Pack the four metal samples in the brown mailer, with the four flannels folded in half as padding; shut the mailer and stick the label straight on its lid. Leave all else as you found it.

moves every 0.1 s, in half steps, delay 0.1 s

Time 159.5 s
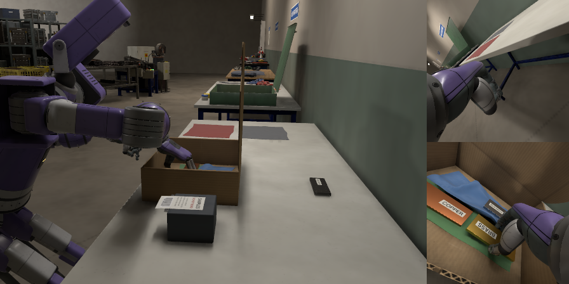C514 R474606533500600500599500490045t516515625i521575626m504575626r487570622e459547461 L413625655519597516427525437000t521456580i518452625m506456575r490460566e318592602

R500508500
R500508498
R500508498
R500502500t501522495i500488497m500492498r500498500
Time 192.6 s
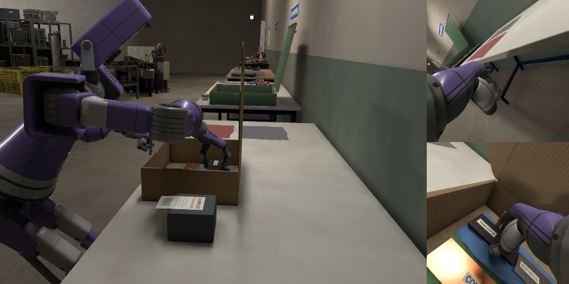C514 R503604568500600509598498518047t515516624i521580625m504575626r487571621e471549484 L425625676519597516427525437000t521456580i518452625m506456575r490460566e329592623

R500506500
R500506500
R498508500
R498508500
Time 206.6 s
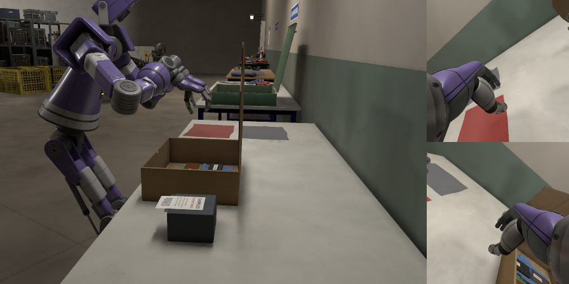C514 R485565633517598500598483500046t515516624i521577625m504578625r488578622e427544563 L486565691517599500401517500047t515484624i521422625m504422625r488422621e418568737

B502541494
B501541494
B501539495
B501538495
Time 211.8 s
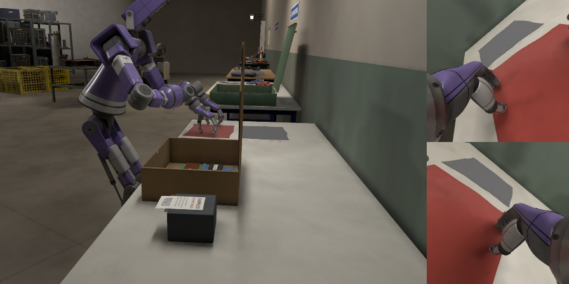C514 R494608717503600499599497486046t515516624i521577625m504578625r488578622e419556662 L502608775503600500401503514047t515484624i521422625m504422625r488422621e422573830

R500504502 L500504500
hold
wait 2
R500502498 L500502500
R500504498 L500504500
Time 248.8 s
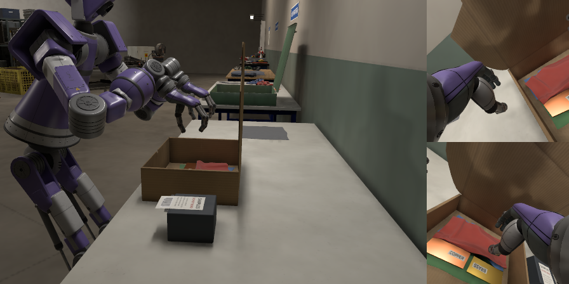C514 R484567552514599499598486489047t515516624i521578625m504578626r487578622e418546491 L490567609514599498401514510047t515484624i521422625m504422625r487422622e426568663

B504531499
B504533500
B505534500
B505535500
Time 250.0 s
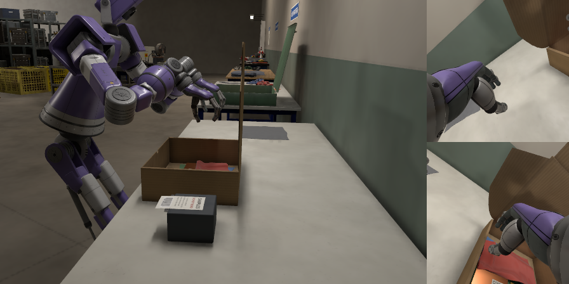C514 R495567597514599499598486489047t515516624i521578625m504578626r487578622e429546537 L501567654514599498402514510047t515484624i521422625m504422625r487422622e438568708

B505541499
B505540500
B506540500
B506541500
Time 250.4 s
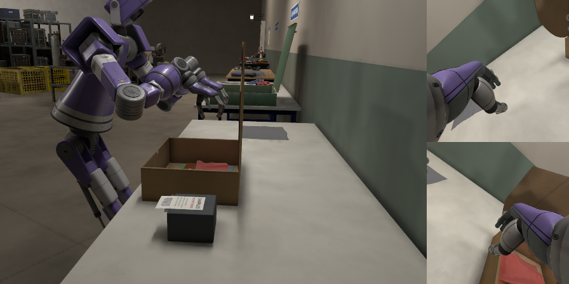C514 R499567616514599499598486489047t515516624i521578625m504578626r487578622e434546558 L505567674514599498402514510047t515484624i521422625m504422625r487422622e443568730

B506541499
B505540499
B505540500
B505540500
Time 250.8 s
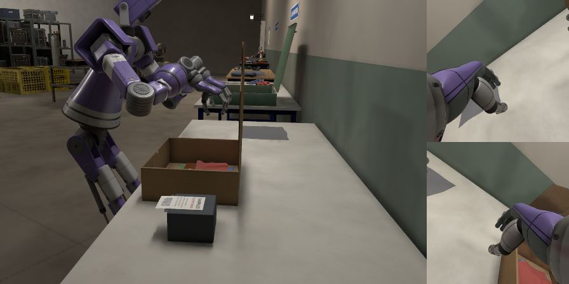C514 R504567634514599499598486489047t515516624i521578625m504578626r487578622e438546576 L510567691514599498402514511047t515484624i521422625m504422625r487422622e447568747

B506540500
B506539500
B505538499
B505537499
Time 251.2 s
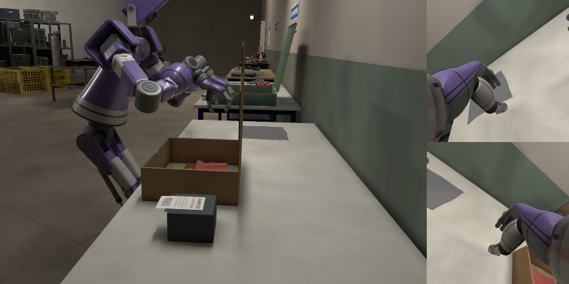C514 R508567651514599499598486489047t515516624i521578625m504578626r487578622e442546593 L514567708514599498402514511047t515484624i521422625m504422625r487422622e452568764

B505537500
B505536500
B505535500
B505535500
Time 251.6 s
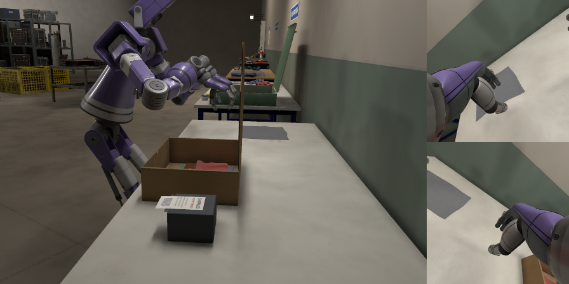C514 R512567666514599499598486488047t515516624i521578625m504578626r487578622e446546608 L518567724514599498402514511047t515484624i521422625m504422625r487422622e456568780

B504534499
B504533499
B504531500
B504531500
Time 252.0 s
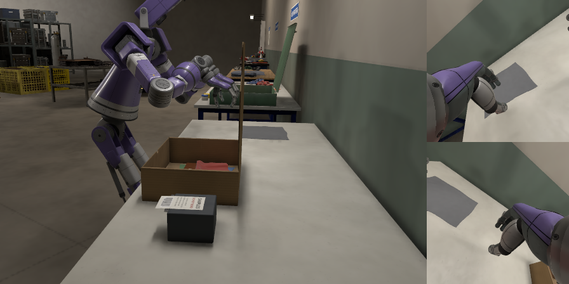C514 R515567681514599499598486488047t515516624i521578625m504578626r487578622e450546622 L522567738514599498402514511047t515484624i521422625m504422625r487422622e459568794

B504529500
B504527500
B504526500
B504525499
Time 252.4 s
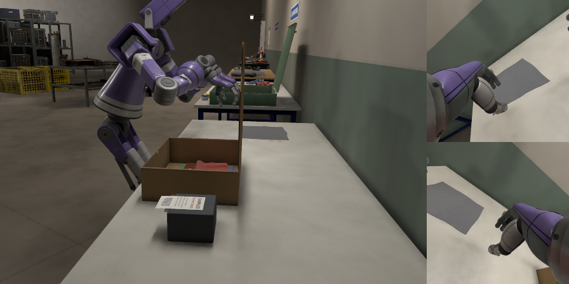C514 R518567693514599499598486488047t515516624i521578625m504578626r487578622e453546634 L525567750514599498402514511047t515484624i521422625m504422625r487422622e462568806

B503523499
B503522500
B503521500
B502519500
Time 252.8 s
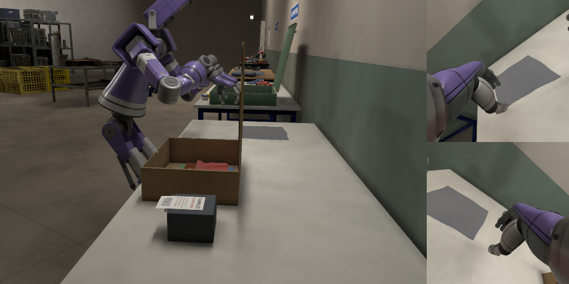C514 R521567703514599499598486488047t515516624i521578625m504578626r487578622e455546644 L528567760514599498402514511047t515484624i521422625m504422625r487422622e465568815

B502517500
B502515500
B502514500
B502512500
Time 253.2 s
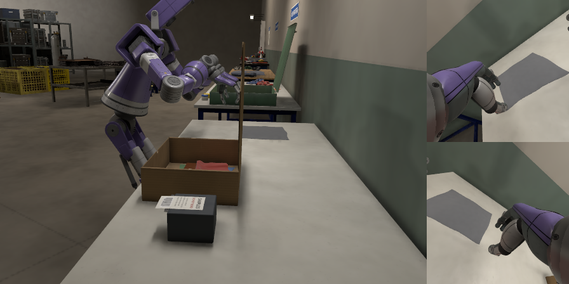C514 R523567710514599499598486488047t515516624i521578625m504578626r487578622e457546651 L529567767514599498402514511047t515484624i521422625m504422625r487422622e467568822

B502510500
B501509500
B501507500
B500505500
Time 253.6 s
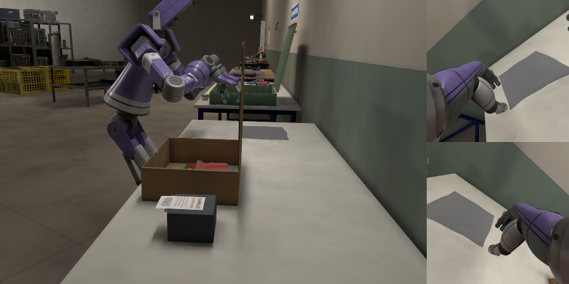C514 R524567714514599499598486488047t515516624i521578625m504578626r487578622e458546654 L530567771514599498402514511047t515484624i521422625m504422625r487422622e467568825

hold
B500501500
hold
hold
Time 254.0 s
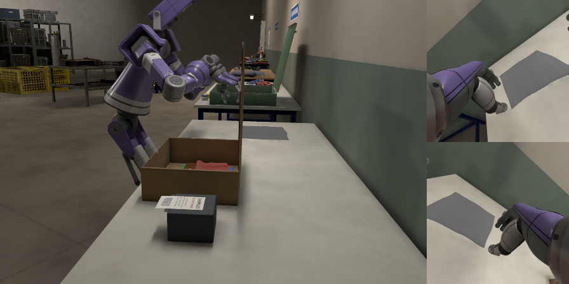C514 R524567715514599499598486488047t515516624i521578625m504578626r487578622e458546655 L530567772514599498402514511047t515484624i521422625m504422625r487422622e468568827

hold
hold
R514508499 L512508499
R530516496500500502500 L528516498500500502500
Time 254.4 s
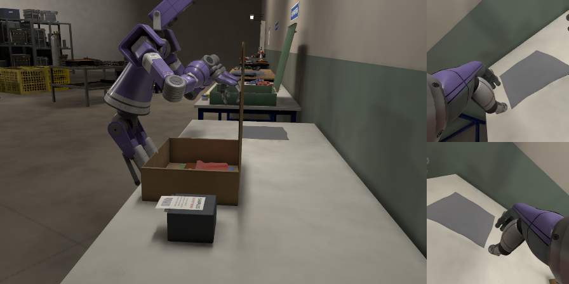C514 R525567715514599499598486488047t515516624i521578625m504578626r487578622e458546656 L532567772514599498402514511047t515484624i521422625m504422625r487422622e468568827

R544526495500500504500 L544526495500500504500
R554530494500498504500 L552530494500500504500
R558534493500498506500 L556534496500498504500
R556534494 L556532496500498504500
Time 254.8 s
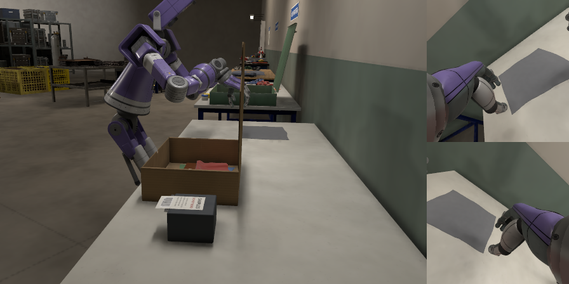C514 R536574714510599499599490489047t515516624i521578625m504578626r487578622e461547659 L542574771510599499401510511047t515484624i521422625m504422625r487422622e471567824

R558534492500500504500 L556534494500500504500
R558534492500500504500 L558534493500500504500
R556534494500498504500 L556534494500500504500
R556536494500498504500e526494524 L554534496500500504500
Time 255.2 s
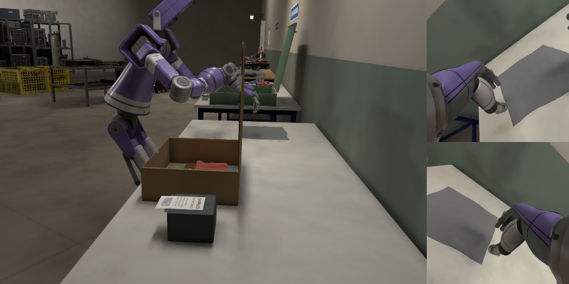C514 R548581712506600499599494490047t515516624i521578625m504578626r487578622e466548664 L554581770506600499401506510047t515484624i521422625m504422625r487422622e476565819

R556536494500500504500 L554536496500498502500
R554538494500500504500 L552538494500498502500
R548544494 L546544494500500504500
R544548495500498502500 L544548495500500504500
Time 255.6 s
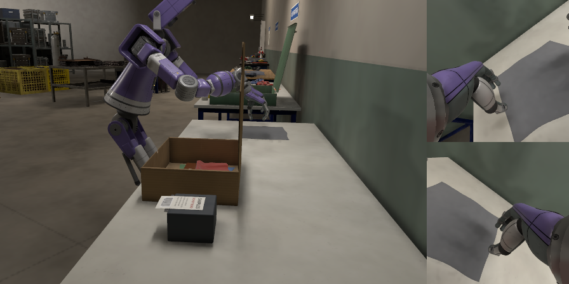C514 R560590711503600500599497490047t515516624i521578625m504578626r487578622e471547671 L565590769503600500401503510047t515484624i521422625m504422625r487422622e480562814

R538556497500498504500 L538554497500498504500
R530558498500500504500 L532556498
R520556498500500502500 L520556498500500502500
R512552499 L512552499
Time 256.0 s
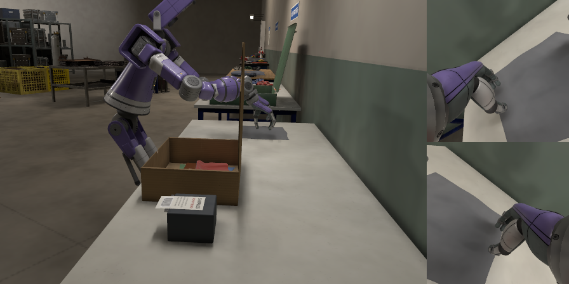C514 R566600710500600500600500491047t515516624i521578625m504578626r487578622e474548677 L572601768500600500400500509047t515484624i521422625m504422625r487422622e483560810

R506542500 L504540500
R500530500 L500530500
R498516500 L500518500
hold
